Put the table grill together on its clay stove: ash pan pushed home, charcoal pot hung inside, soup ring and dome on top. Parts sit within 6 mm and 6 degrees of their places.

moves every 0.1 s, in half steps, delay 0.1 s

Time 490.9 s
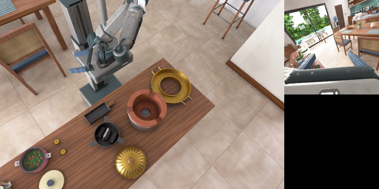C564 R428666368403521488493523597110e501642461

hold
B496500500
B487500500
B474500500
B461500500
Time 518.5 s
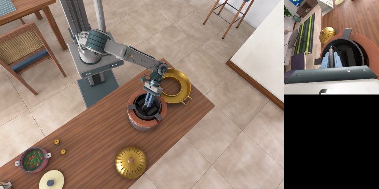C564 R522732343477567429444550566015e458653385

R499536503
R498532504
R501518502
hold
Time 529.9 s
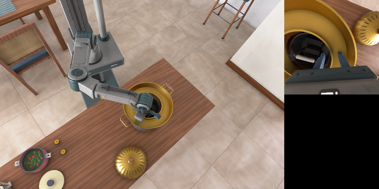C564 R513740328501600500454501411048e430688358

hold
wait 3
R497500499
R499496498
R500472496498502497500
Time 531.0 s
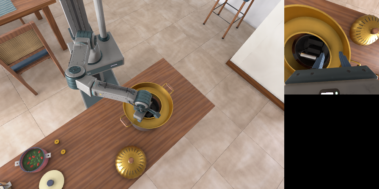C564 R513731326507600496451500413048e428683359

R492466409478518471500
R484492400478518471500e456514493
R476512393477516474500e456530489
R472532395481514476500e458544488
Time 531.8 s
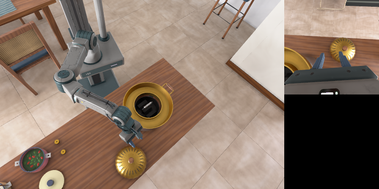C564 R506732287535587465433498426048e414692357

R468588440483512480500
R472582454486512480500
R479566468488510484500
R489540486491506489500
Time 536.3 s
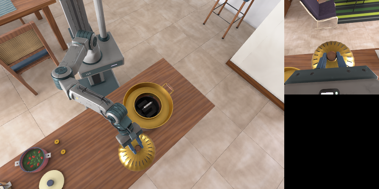C564 R508708278543574448423499436032e413684359

R532456600
R527472607e484462519
R522484610e484468516
R518498613502500499500e484470516
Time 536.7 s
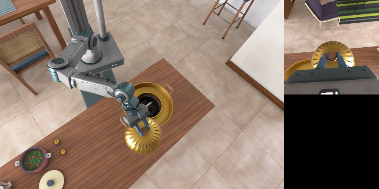C564 R516698298543573447423499436032e411674363

R517508614e487468517
R517516614e492474514
R517522614e498476513
R515530610e503478512
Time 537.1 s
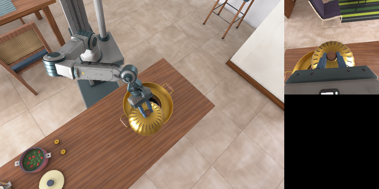C564 R520700324543573447423500436032e408666367

R512536602e508484509
R510540578e509492504
R505538551e509500499
R501524525
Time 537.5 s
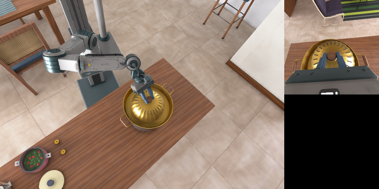C564 R523706342543573447423500436032e410664368

hold
hold
hold
hold
hold
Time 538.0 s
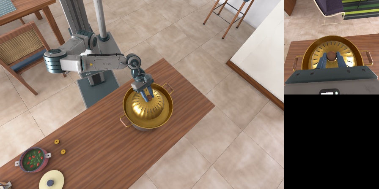C564 R523710345543573448423500436032e410664368

R501496502
hold
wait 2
R503508505500498500500
R506520506
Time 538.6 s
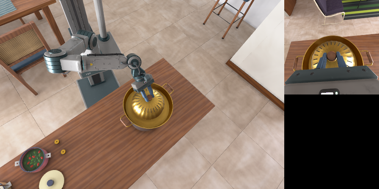C564 R523710345543573448423500436032e411665368

R506528506
R501528502
R498528501e501516490
R498526501
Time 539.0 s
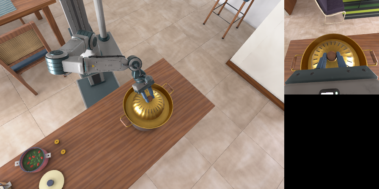C564 R525715345544573448424500435032e412666367

R499516503
hold
hold
hold
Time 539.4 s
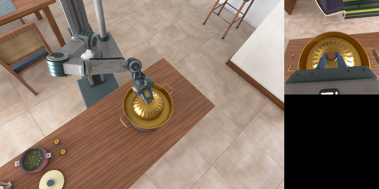C564 R524718346544573448424500435032e412668366

R500502500500498500535
hold
hold
hold
hold
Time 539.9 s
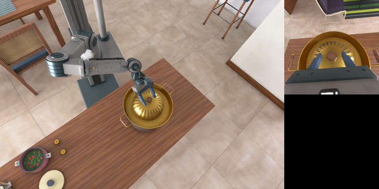C564 R524719346544573448424500435067e412668366

hold
R499500498
hold
R498500497
hold
R499500498500502500500
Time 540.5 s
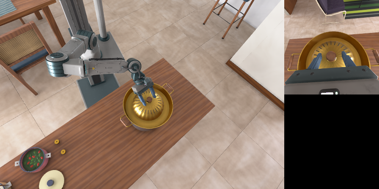C564 R524719345544573448424500435067e411668366

hold
hold
R490486511
R481468523
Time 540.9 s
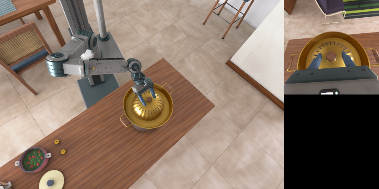C564 R524719345544573448424500435067e412668366

R469450535e471472522
R464442540e466470525
R462440541e464468526
R465440542e467468527
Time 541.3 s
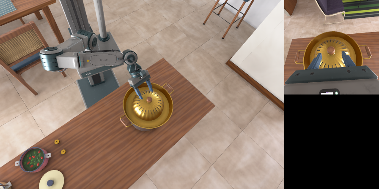C564 R518708352544573448424500435067e406663369

R472450535e474476523
R479462527
R488480514
hold
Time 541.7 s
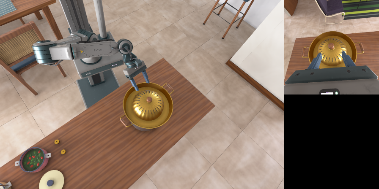C564 R512699359544573448424500435067e400657374

hold
hold
hold
hold
